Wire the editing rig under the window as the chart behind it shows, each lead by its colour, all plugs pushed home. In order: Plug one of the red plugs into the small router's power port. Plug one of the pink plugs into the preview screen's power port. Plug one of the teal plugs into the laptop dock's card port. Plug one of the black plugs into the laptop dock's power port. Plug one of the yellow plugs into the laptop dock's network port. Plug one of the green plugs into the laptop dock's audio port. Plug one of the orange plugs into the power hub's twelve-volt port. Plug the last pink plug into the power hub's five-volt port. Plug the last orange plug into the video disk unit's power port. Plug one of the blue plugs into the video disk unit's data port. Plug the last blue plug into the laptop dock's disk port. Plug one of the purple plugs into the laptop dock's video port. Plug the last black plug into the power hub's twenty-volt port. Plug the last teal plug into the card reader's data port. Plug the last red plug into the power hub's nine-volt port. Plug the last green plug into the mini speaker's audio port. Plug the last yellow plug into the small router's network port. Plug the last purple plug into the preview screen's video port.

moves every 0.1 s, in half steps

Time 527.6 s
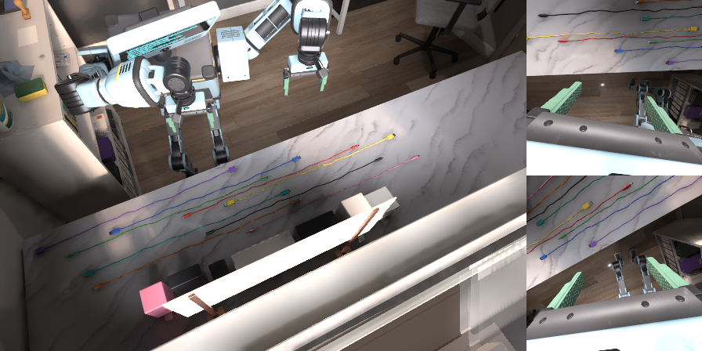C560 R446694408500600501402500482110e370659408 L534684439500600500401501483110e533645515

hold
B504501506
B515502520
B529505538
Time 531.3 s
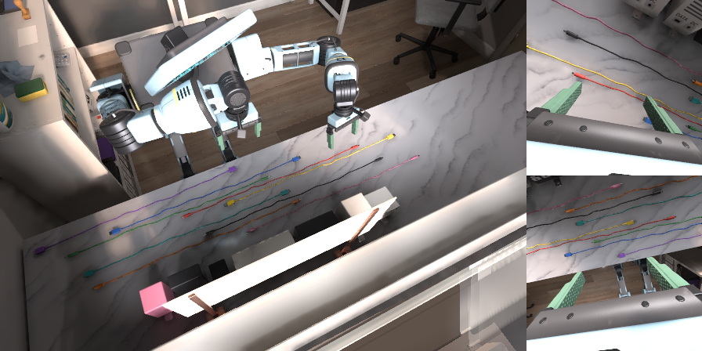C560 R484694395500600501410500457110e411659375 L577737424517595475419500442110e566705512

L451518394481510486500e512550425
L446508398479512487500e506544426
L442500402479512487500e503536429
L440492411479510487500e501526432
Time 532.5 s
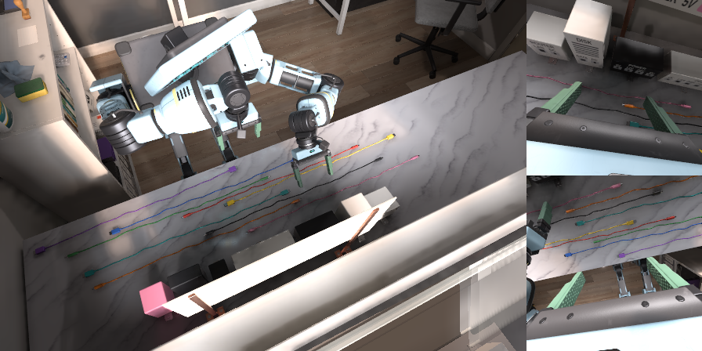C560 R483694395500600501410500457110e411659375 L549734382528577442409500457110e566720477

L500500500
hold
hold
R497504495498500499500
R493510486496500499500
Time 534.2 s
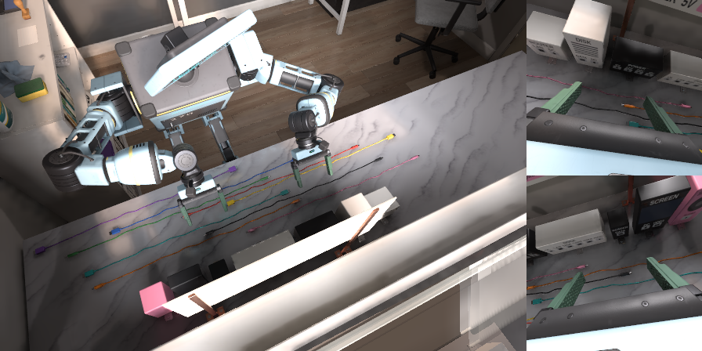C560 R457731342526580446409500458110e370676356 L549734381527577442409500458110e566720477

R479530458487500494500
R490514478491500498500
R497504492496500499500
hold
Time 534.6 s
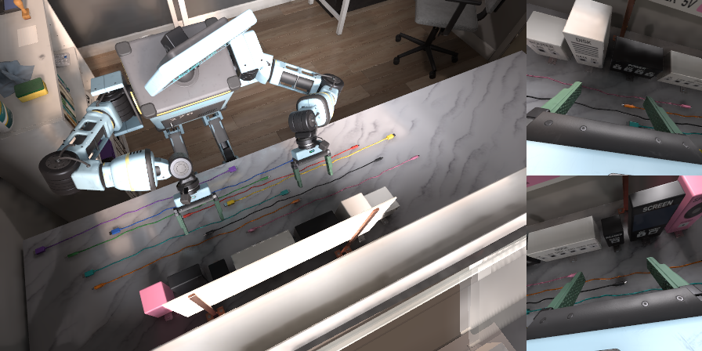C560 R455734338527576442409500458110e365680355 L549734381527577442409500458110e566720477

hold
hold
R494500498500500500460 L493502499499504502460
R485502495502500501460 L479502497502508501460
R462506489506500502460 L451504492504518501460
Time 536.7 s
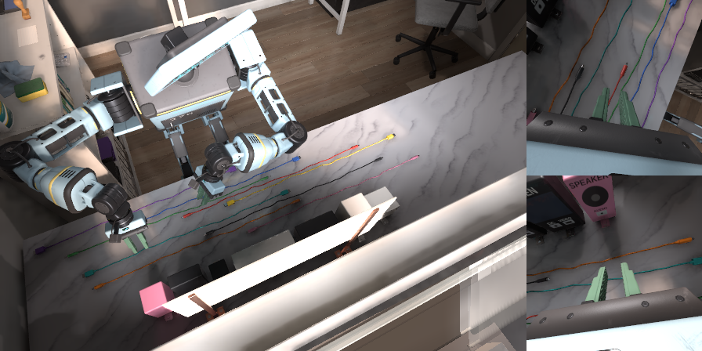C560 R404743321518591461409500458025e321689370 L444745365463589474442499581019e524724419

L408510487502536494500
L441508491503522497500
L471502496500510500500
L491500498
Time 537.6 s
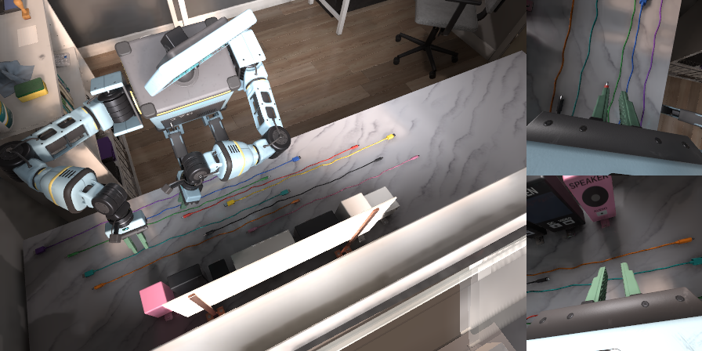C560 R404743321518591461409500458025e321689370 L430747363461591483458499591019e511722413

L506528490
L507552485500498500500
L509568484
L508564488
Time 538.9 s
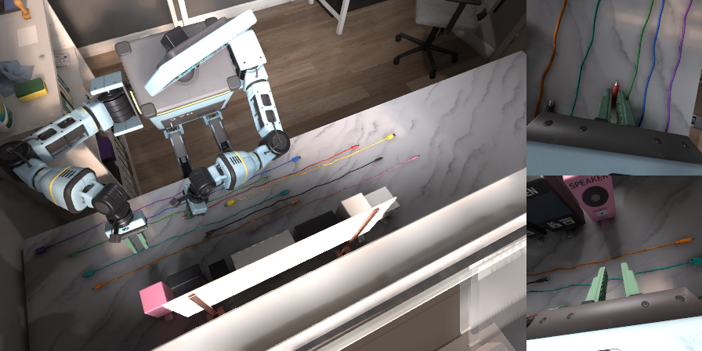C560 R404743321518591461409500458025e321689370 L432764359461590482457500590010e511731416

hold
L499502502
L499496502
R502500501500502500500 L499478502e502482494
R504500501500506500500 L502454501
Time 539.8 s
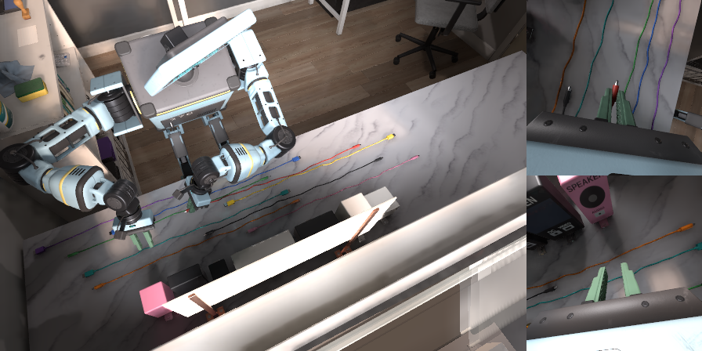C560 R408743324510591459403500477025e328687366 L439751361463590479451500587010e518725417

R544502525500556500500 L614492524500468500500
R546500526500558500500 L621498525502466501500
R543502527500558500500 L622500524503466500500
R543502527500558500500 L622500524501466498500e580498567
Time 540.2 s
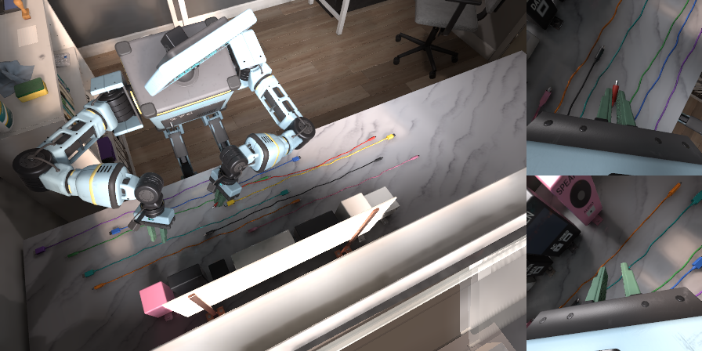C560 R418743329492591459402500520025e346683358 L465750366469590471431500572010e537727429

R546502526500558500500 L624500525501466498500e575496573
R547502528500558500500 L624500525500466500500e568496577
R545500528499556502500 L624500525500466500500e561494579
R545500528499556502500 L622500527500466500500e555492580
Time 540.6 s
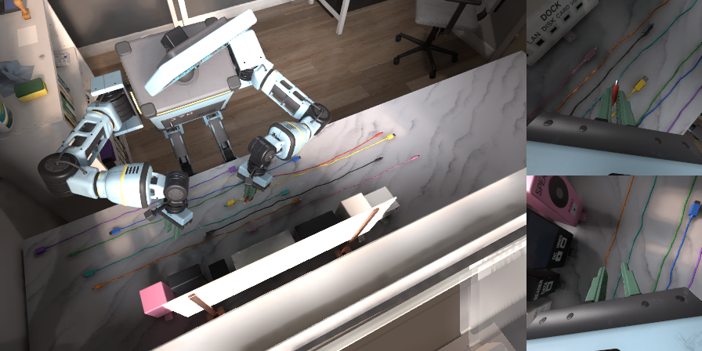C560 R427744335477591465417500555025e365681355 L489750371477590464416500554010e552726446

R546500529498558499500 L622500527501466498500e548490579
R546504529498558499500e574498503 L624500525501466498500e541488578
R546502529500556500500e576482510 L624500525500466500500e535486578
R546500529500556500500e570486513 L624500525500464500500e530484576
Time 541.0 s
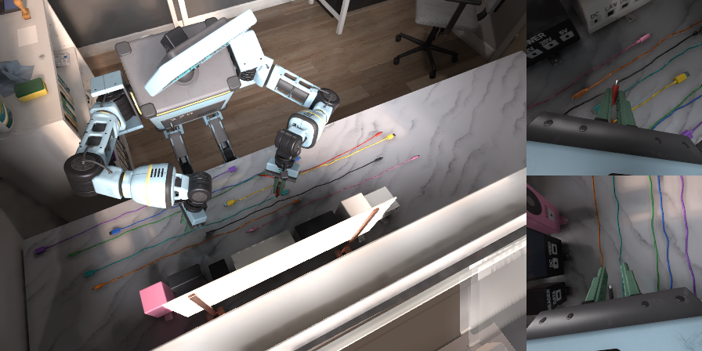C560 R438744342463591480452499588025e382680356 L519750377488591459404500528010e562724463

R548500531498556499500e566498512 L624500525500464500500e525482572
R548504531500558500500e567492518 L624500525500466500500
R548504531500558500500e562492520 L622500527500466500500
R549500529498556499500e551506515 L624498528501466498500
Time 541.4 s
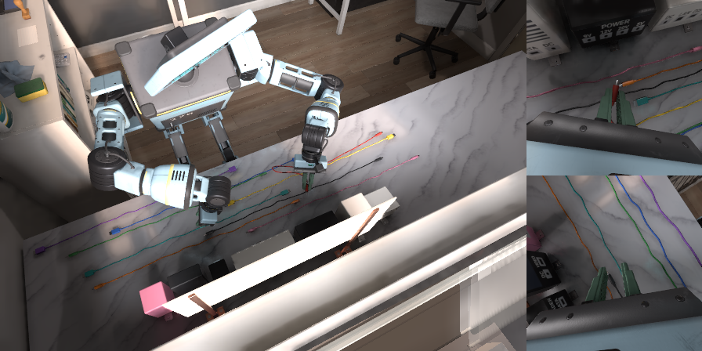C560 R449745349457590498494500600025e397679359 L546750383499590457400499502010e566720478

R549502529498556499500 L624500528501466498500
R550502530500556500500 L624500528500464500500
R550502530500556500500 L622500527500464500500
R550502530498556499500 L621500525500466497500
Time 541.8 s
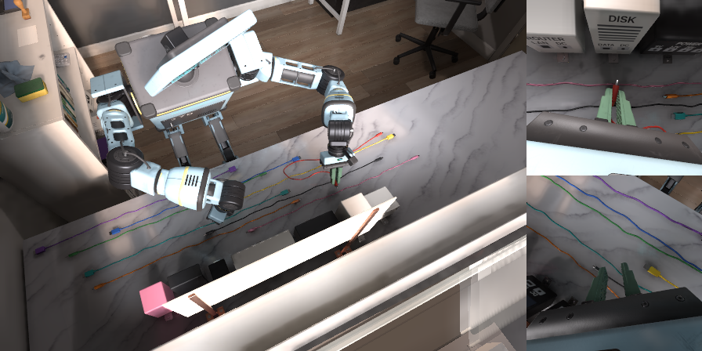C560 R459745356460590515536500593025e406683362 L573750389510591459403499475010e568717487

R550504530498558499500 L611502519500470497500
R552502529500558500500 L593508509500476500500
R552502529500556500500 L565514495500484500500e499500486
R553502530498556499500 L537518482e498502477
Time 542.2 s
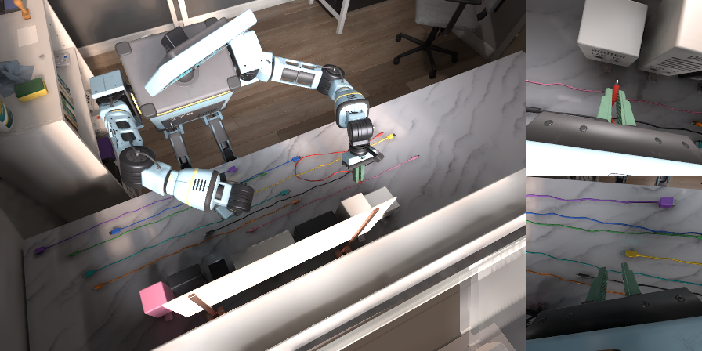C560 R471745362470590531572500570025e413686364 L593751391517591462409499458010e568716486

R552502529498558499500 L517516480500498497500
R553502527500558500500 L507510485
R553502527500556500500
R555502529498556499500
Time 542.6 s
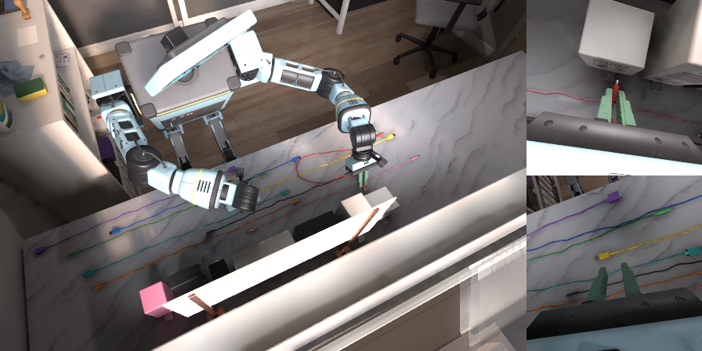C560 R482746368486591540594500533025e416688366 L596754388518591462410500457010e567717483

R555502529498558499500
R553502527501558498500
R551502526501556498500
R553502525500558500500
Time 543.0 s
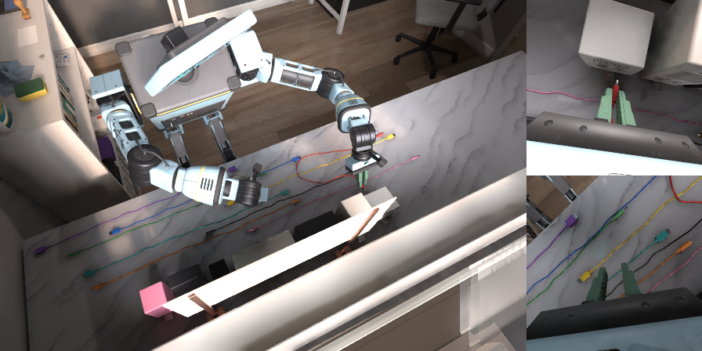C560 R494746374504590542600500490025e417687367 L595754388518590462410500457010e567717483

R554502526498558499500
R553502525498558499500 L500500500
R554500523500558500500
R554500523500556500500
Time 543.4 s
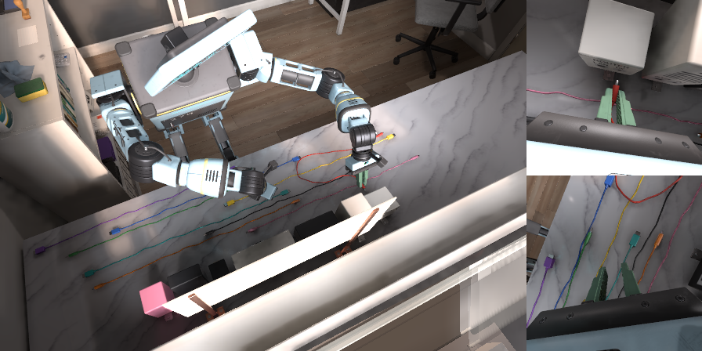C560 R506746380521591536586500449025e418684368 L595754388518591462410500457010e567717483

R553502525498556499500
R551502523498558499500
R538500517500544500500
R518500507501522498500
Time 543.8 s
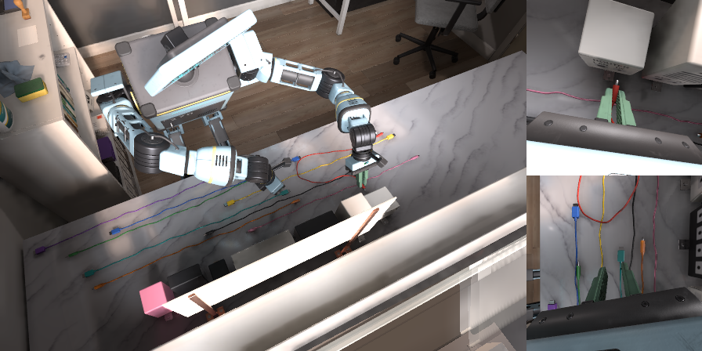C560 R516747385533591525560500420025e422679373 L595754388518591462410500457010e567717483

R506500500
R500500500500500500500
hold
hold
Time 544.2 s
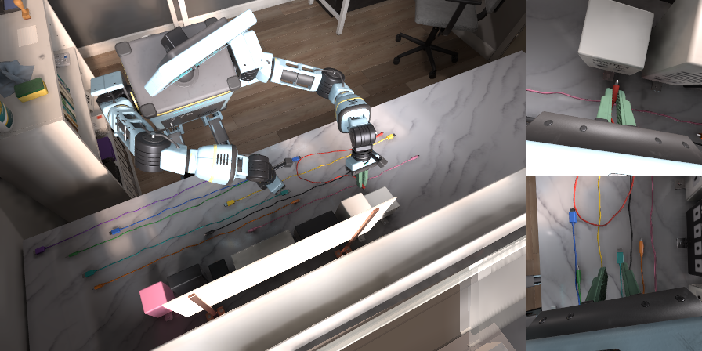C560 R517747385535591524558500418025e423679373 L595754388518591462410500457010e567717483

Re494514492
Re492530485
Re492532485
R503500500500502500500e496530489
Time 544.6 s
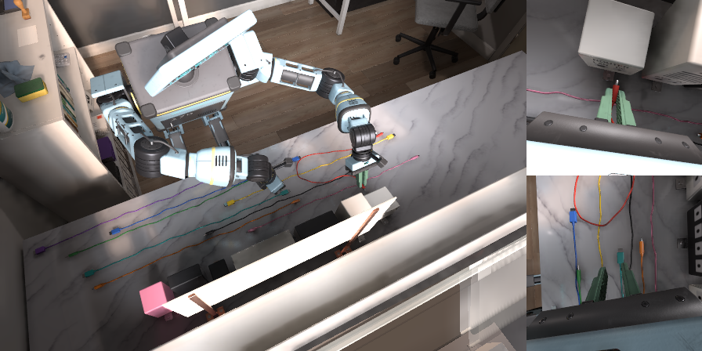C560 R517747385534591525558500418025e421684371 L595754388518591462410500457010e567717483

R516500506500516500500e504514501
R526502512500530500500
R525498511498526499500
R513500506500516500500
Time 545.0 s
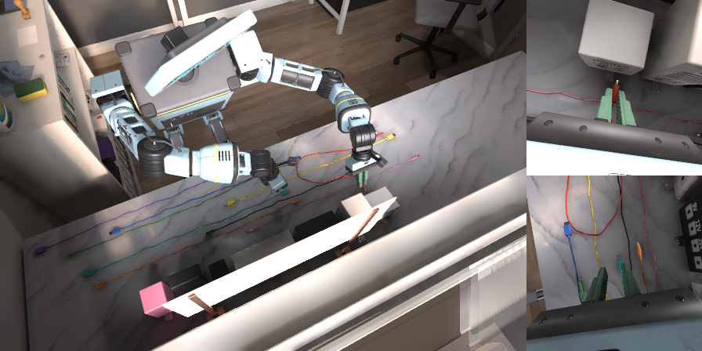C560 R521747387538591519544500410025e424684373 L595754388518590462410500457010e567717483

R506502502
R503500500
hold
hold
L502506494
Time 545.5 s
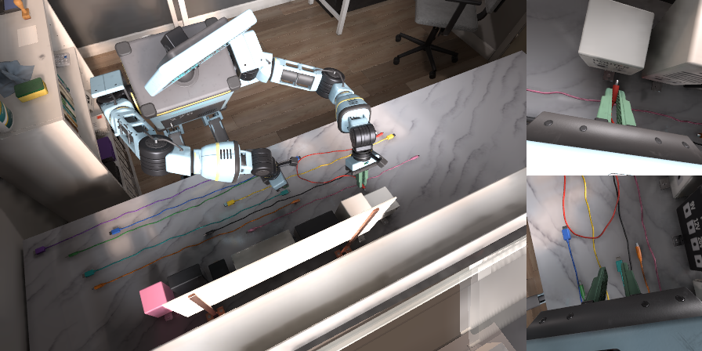C560 R522747387538591518542500409025e424684373 L595754388518591462410500457010e567717483

L503514487
L503518484
L505516485
L507508485
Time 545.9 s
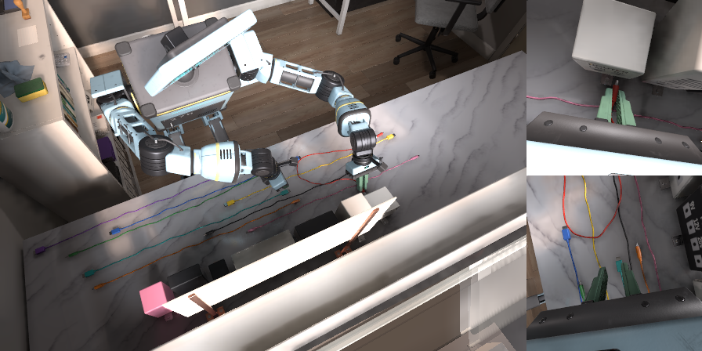C560 R522747387538591518542500409025e424684373 L596757385518591462409500457010e567719480

L507502485
L505500485
L505500488
L504498490
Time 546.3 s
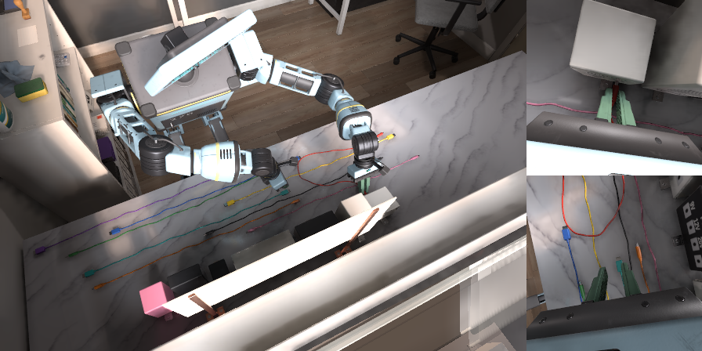C560 R522747387538591518542500409025e424684373 L598757383518591462410500457010e566719476

hold
hold
hold
R503514497 L506500487
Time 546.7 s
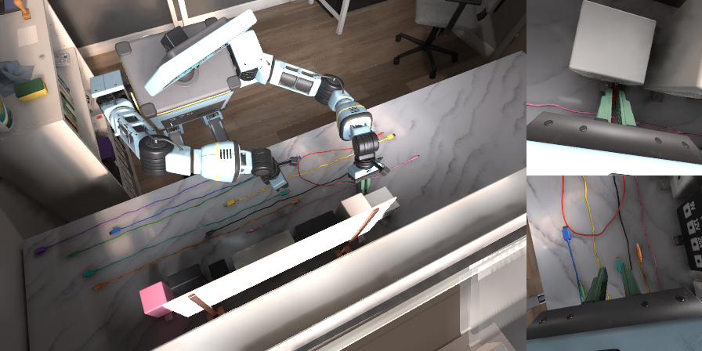C560 R522747387538591518542500409025e424684373 L598757382518591462410500457010e566719476

R504530495 L508500478
R507554492 L508500478
R508570488 L506500487
R507568492498500499500 L502500494
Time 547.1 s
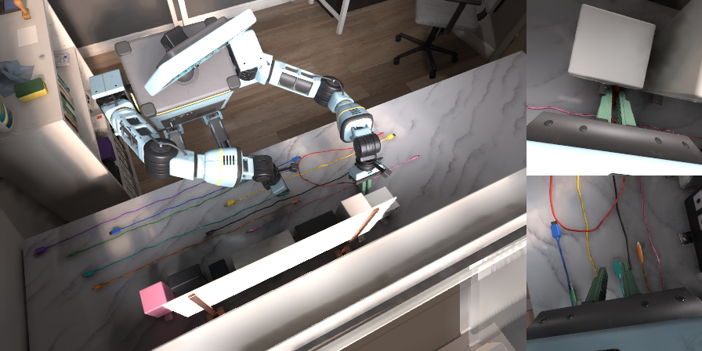C560 R523757386538591518542500409025e426691374 L598757381518591463410500457010e565719473

R503552497 L500500500
R500532500
R500516500
R500508500
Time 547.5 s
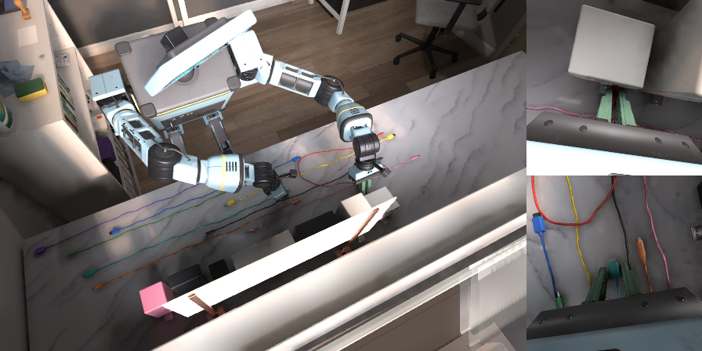C560 R523764385539590517542500409026e427695374 L598757381518591462410500457010e566719474

hold
hold
R500508500499500502494 L498498499500500500516
hold
hold
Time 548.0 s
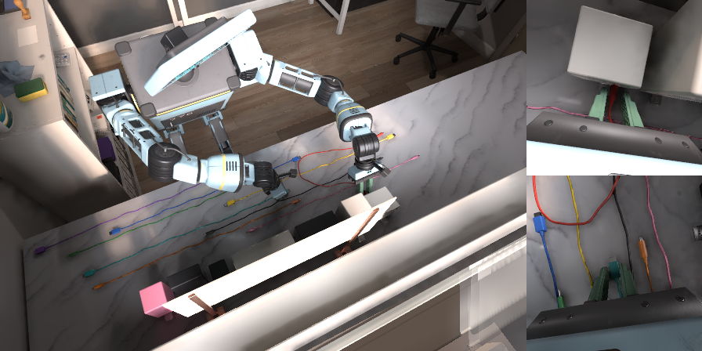C560 R523764386539591518542500409020e427694374 L598757381518591462410500457026e566719474

hold
R501506496 L503502500
R501502496 L502496501
R503490497 L498484509
R503470497 L491470519
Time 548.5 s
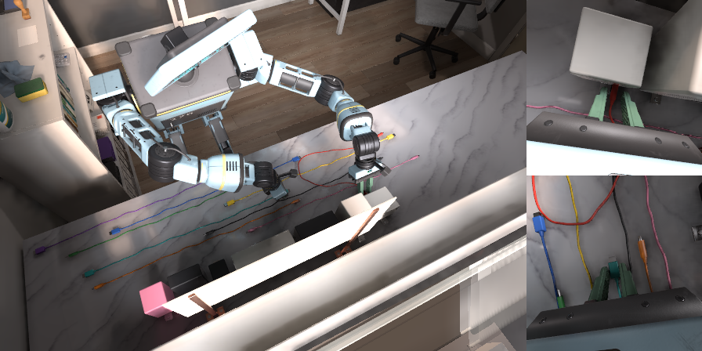C560 R523763385538591517542500409019e427694374 L598756382518591462410500457026e566719475

R499448502 L488460535499496502500
R493434508 L485454551499488502500
R487428518 L490462563502476501500
R476426534 L501476567502462501500
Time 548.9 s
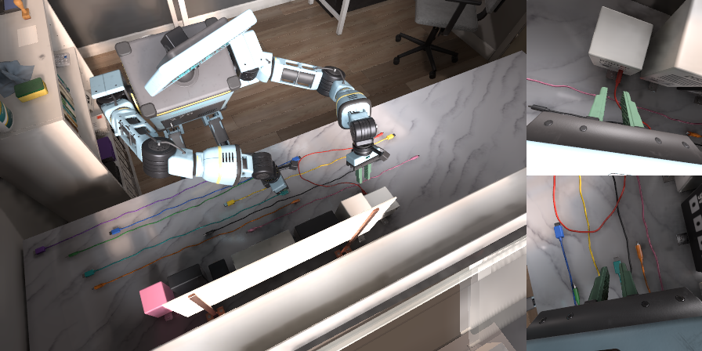C560 R522750387539591517542499409019e425685373 L595747392522591463414500449026e568715485

R467432541 L512484566500450500500
R467442541 L517488565500444500500e503480539
R475458532 L517492563502444501500
R486478519 L515492556502450501500
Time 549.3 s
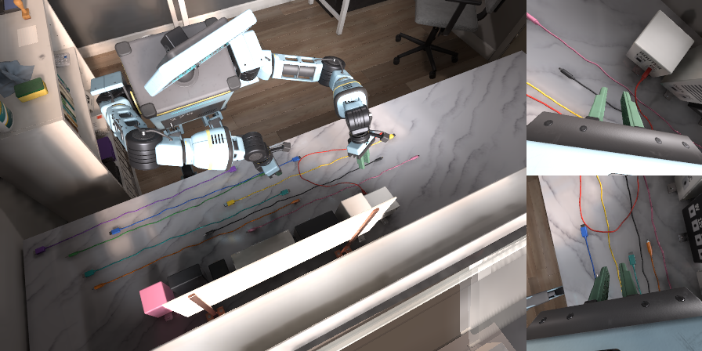C560 R515738395539591517542499409019e419674372 L598744406534591475441500419026e568712494

R495492509 L512494542500462500500
L507496525500478500500
R500500500 L504500511500490500500
hold
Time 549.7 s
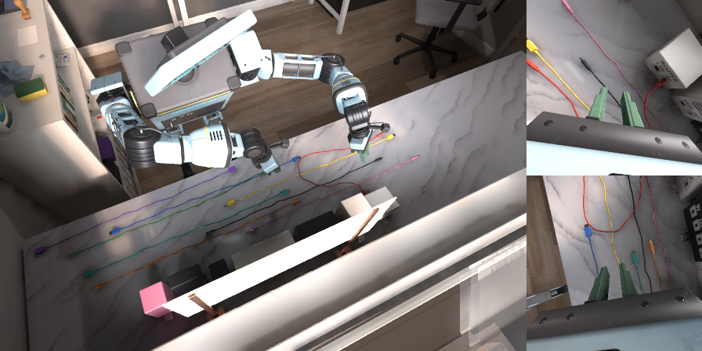C560 R515737397538591517542499409019e419673372 L600743412538591481457499410026e568711497

L500500500
hold
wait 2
R500498503503500500500
R502496507505500497500e498498499
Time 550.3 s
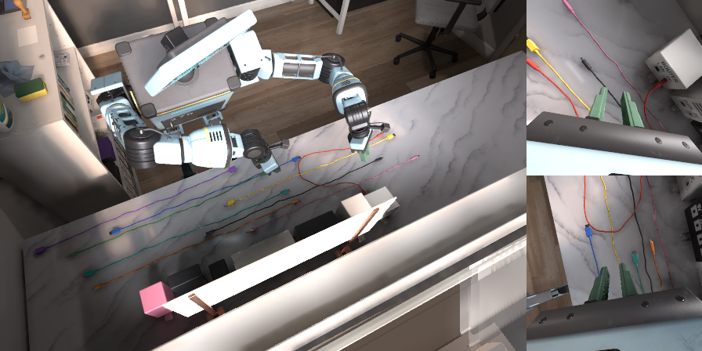C560 R515736397539590518542501409019e418673372 L600743412538591482458499409026e568711497

R502494513508500497500e496496499
R503492518511498496500e496496499
R504490522514498493500e493498496
R505486525518500492500e491498495
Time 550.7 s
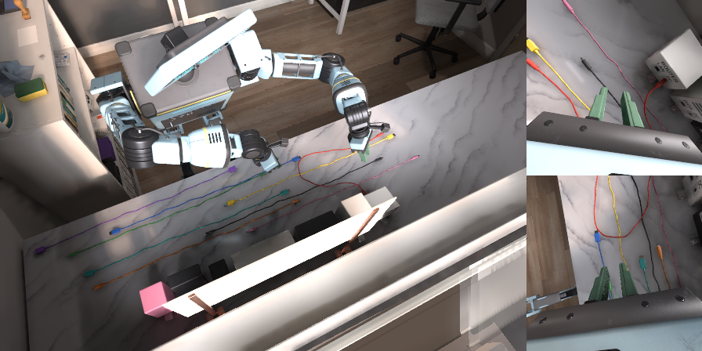C560 R515734401542587527543507410019e418672372 L600743412538591482458499409026e568710497

R506482526522500490500e488500492
R508476528523502488500e488498492
R509472529525504487500e488498492
R511466530526504485500e487500491
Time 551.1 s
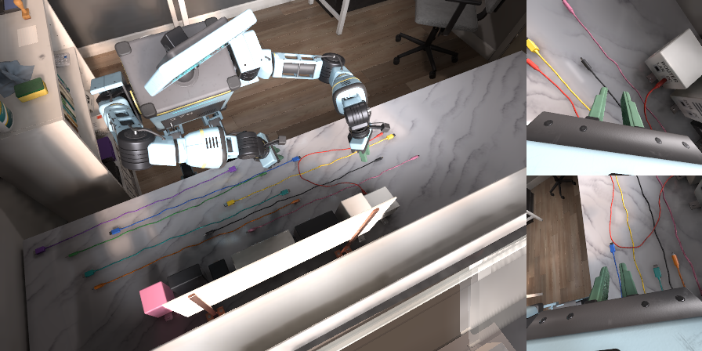C560 R517729407550576540542519411019e415672371 L600743412538591482458499409026e568711497

R513460527529506482500e485500490
R514456523531510482500e484496491
R515454516531512482500e482498490
R516450509531516482500e481500489
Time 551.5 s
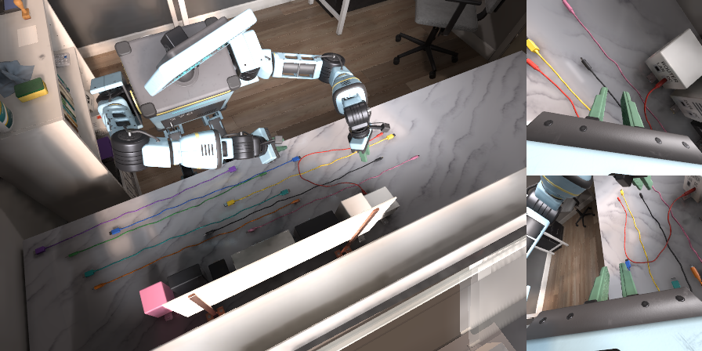C560 R521719412563558551539534414019e412671369 L600743412538591482458499409026e568710497

R518446500531518482500e482500490
R518446492531522482500e482500490
R517448480530528484500e478498489
R516454469530532486500e478498489
